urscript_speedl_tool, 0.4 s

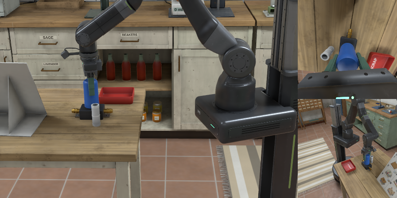R -232 685 1751, 0 100 0, -20 0 98, 54. Camera 798, -1 38 92, 100 2 0

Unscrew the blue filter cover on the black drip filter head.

speedl(in_tool([0.001, 0.001, 0.000, 0.00, 0.00, -0.57]), a=5)
rq_move(153)
